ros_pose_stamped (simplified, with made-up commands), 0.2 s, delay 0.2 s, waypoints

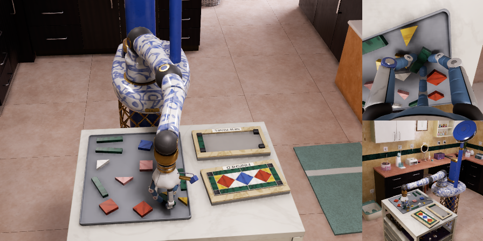R 707 74 851, 0 0 -100, 69 -72 0, 25, tips 0 -22 146, 17 11 145, -17 11 146. Base. Camera 1767 33 2001, -79 6 -61, 7 100 1
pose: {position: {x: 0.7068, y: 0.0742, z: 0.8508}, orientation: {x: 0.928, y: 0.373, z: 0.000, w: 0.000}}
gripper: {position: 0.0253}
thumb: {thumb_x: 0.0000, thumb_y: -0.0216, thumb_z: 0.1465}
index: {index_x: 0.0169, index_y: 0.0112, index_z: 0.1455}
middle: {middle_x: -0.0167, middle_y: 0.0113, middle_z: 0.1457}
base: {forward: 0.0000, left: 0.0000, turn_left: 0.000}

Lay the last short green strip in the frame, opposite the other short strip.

pose: {position: {x: 0.6761, y: 0.1126, z: 0.8716}, orientation: {x: 0.927, y: 0.376, z: -0.001, w: 0.001}}
gripper: {position: 0.0104}
thumb: {thumb_x: 0.0000, thumb_y: -0.0164, thumb_z: 0.1447}
index: {index_x: 0.0144, index_y: 0.0082, index_z: 0.1443}
middle: {middle_x: -0.0141, middle_y: 0.0081, middle_z: 0.1445}
base: {forward: -0.0002, left: 0.0001, turn_left: 0.000}
